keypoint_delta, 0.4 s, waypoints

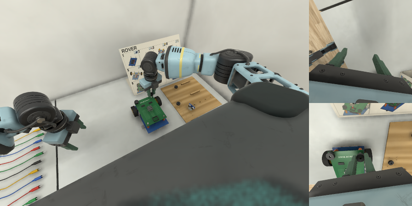R -18 512 445, 0 100 1, 79 -1 61, 23. L -308 460 166, 0 100 1, 1 -1 100, 78. Base. Camera 1371, 0 81 59, 100 0 0

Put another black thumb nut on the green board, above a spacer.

R500509500518499514482499486 L500500500 B500500500
